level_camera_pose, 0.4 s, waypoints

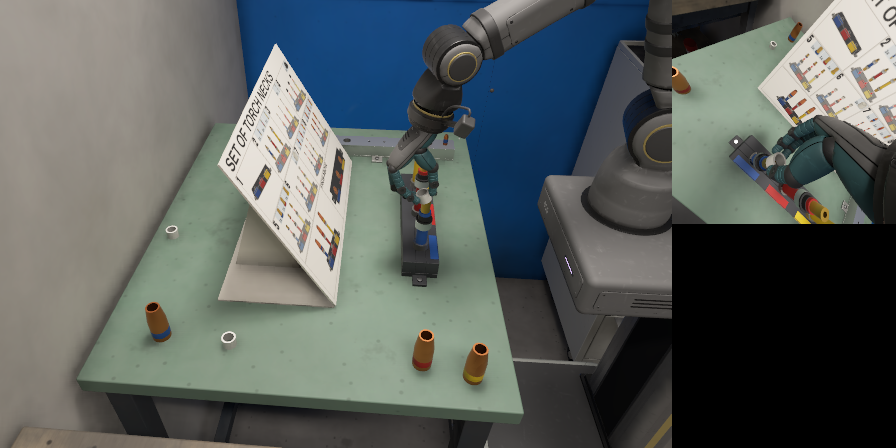R 134 477 644, 42 91 -4, -90 42 7, 15, tips 13 24 104, 20 51 106, 6 53 105. Base. Camera 627, 0 64 77, 100 0 0
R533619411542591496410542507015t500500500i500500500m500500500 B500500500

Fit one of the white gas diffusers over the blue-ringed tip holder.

R535619411528596497404528508000t502507498i499497499m500496499
